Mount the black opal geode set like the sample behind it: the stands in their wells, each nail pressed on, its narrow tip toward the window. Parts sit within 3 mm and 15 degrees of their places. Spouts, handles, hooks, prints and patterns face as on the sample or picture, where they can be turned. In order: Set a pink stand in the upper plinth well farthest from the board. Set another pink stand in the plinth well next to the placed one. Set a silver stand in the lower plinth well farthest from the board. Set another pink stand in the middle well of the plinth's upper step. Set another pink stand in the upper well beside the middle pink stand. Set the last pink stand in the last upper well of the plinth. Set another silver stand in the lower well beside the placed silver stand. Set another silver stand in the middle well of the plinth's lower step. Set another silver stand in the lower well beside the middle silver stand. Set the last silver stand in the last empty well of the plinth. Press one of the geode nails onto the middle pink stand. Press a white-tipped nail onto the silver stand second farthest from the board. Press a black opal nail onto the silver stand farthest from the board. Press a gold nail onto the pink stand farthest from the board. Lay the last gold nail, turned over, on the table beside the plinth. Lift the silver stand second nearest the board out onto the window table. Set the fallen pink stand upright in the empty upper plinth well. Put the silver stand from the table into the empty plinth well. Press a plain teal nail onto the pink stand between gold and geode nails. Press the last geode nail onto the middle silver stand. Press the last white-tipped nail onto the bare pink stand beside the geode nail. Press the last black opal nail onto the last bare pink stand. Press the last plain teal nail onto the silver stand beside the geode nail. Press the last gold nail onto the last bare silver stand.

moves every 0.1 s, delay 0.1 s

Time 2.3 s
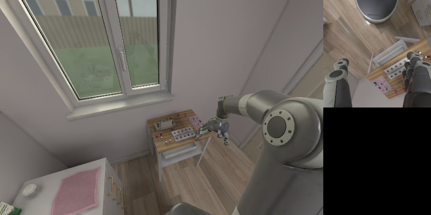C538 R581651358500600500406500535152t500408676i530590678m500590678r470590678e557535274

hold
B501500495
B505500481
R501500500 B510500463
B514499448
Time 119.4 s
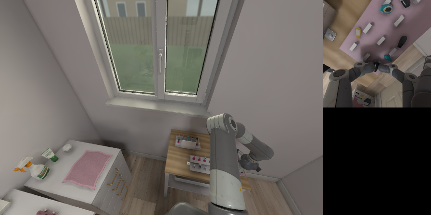C538 R647719336501600501590498543007t500482658i530624658m500512660r470624657e566592331

Rt500503499i500494505m500495498r500493506
R500500499t500503499i500494505r500494505
R500498500i500494504r500495503
R500496500i500496503r500497502
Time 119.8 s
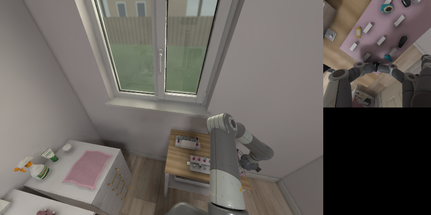C538 R647719335501600501590498543006t500482658i530616664m500511659r470616664e566592331

R500489500
R500481500
R496468500500498500500
R490459501500494500500e482472491
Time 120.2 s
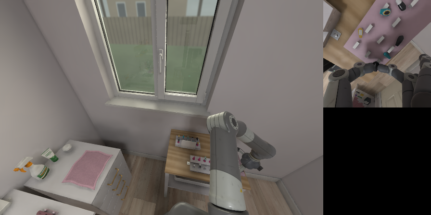C538 R645708335502600501589498545006t500482658i530615665m500511659r470615665e563586329

R477466502500486500500
R466480503499479500500
R460492503499474500500
R457498503499471501500
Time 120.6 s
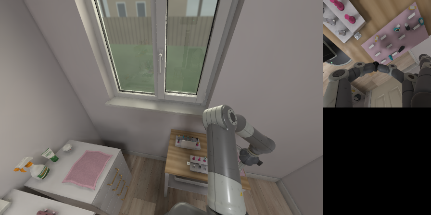C538 R633700336502600502573497568006t500482658i530615665m500511659r470615665e553573323

R455500503499471501500e478479486
R455500504500472500500e477480485
R455500503500471500500e479480484
R455500503500471501500
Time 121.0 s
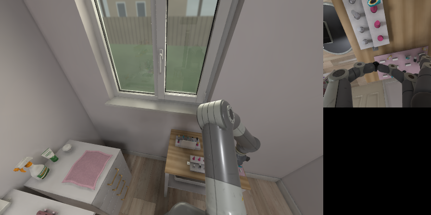C538 R611700338501600502531498595006t500482658i530615665m500511659r470615665e543563316

R456500503499472501500
R455500503499472500500
R455500504500472500500
R455500504500471500500e485487485
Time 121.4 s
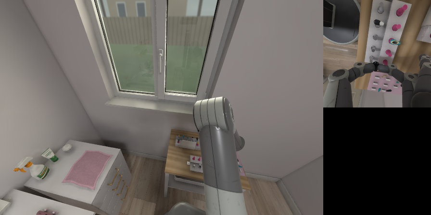C538 R591700340500600502488498599006t500482658i530615665m500511659r470615665e537555308

R456500503500471501500e485489486
R455500503499472501500e487490485
R455500503500472500500e488491485
R457501503500472500500
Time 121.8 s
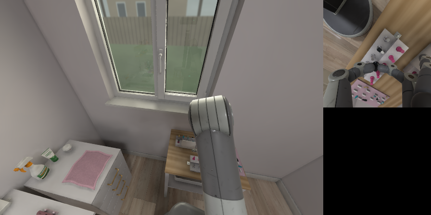C538 R571700341500600502446498584006t500482658i530615665m500511659r470615665e530551302

R462504503500476500500
R469508503500481501500
R482509502500488501500
R494508501
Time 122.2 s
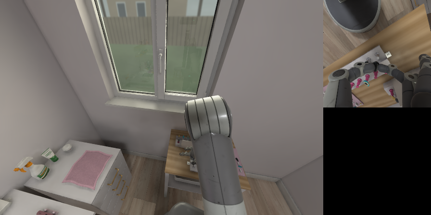C538 R560703342499600501427498568006t500482658i530615665m500511659r470615665e528550300

R499504500
R500501500500500500500
hold
hold
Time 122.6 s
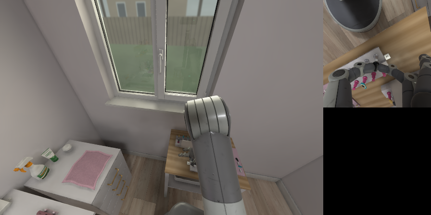C538 R560704342499600501427498568006t500482658i530615665m500511659r470615665e528551301

hold
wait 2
R499510500
R499518499
R500518500
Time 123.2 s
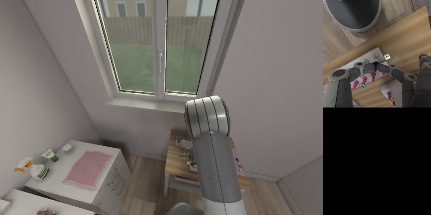C538 R560707342499600501427498568006t500482658i530615665m500511659r470615665e529553304

R500514500i500501500r500501500
R500512499e502508509
R500512500
R499514500i500503497r500503498
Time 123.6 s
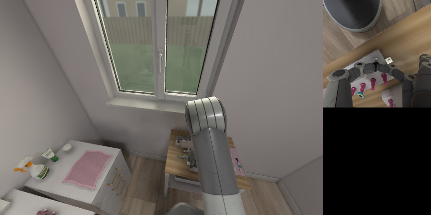C538 R560713342499600502427498568007t500482656i530616664m500512658r470616664e530556308

R499516500
R499516500
R499513500
R499505500499498501500
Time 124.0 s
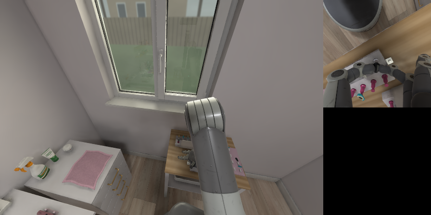C538 R560713343499600502427498568008t500482654i530614666m500513656r470617663e530556309

R499497500499495500500
R499496500499482499500
R499497499499470498500
R499499499498468497500e501498499
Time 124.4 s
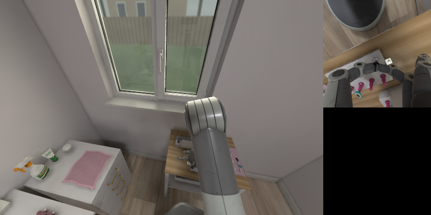C538 R560712342501600500412501547006t500482658i530614666m500511660r470617663e531554306

R499500499499473497500
R499501500500484499500
R500501499500495500500
hold
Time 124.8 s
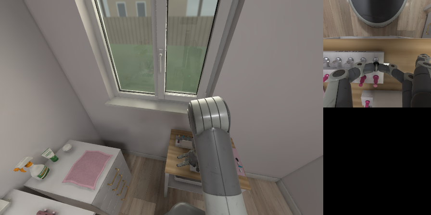C538 R559712342503600500403503523006t500482658i530614666m500511660r470617663e532554306

hold
R500498500
R500496500t500503498
R500496500i500505496
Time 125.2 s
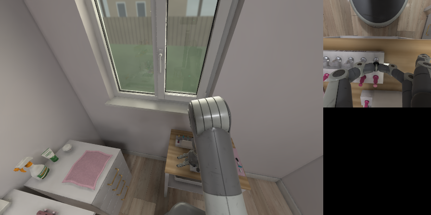C538 R559711341503600500403503523006t500482658i530614666m500511660r470617663e531554305

Ri500504497r500501499
hold
Ri500502498r500499500
hold
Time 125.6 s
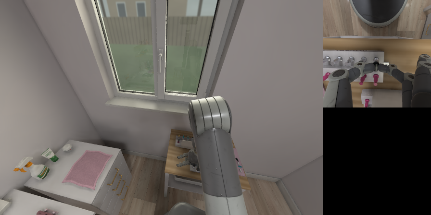C538 R559711341503600500403503523006t500482658i530616664m500512660r470615665e531553305

Ri500499500r500501499
Rt500502499r500503498
R500502500t500501499i500503498m500499499r500503498
R500504500t500499500m500501500r500502498
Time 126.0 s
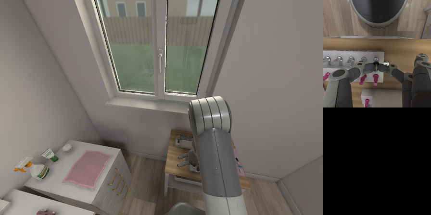C538 R560711342503600500403503523006t500482658i530610669m500512660r470612667e532554305

Rt500498500m500502500
Rt500496500m500504500
Rt500495500m500505500r500498502
Rt500493500i500505496m500508500r500504497
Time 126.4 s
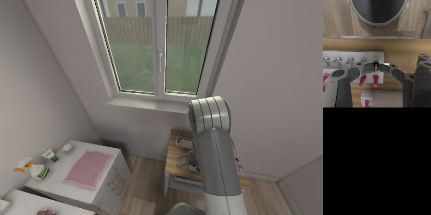C538 R559712342503600499403503523013t500479658i530615666m500515660r470613666e532554306

Rt500496500i500507494r500508494
Rt500499500r500510492
R500499500t500499500i500505495m500504500r500508493
R500498500t500497500i500505496m500505500e494500499
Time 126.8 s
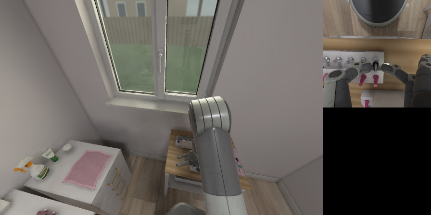C538 R559712342503600499403503523022t500475658i530619662m500521660r470621660e532554306

R500495500r500502498e494499497
R501490500500502500500r500505496
R504485499500506500500i500505496m500501500
R512486499500517500500r500504497
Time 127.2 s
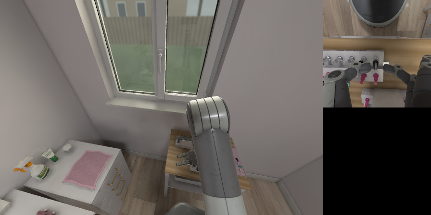C538 R560708341503600500403503525029t500473657i530622660m500525660r470623659e530552303

R520490500500529501500r500501499
R527495500500536501500
R530499499500539501500e501508510
R530500498501540501500e500510512
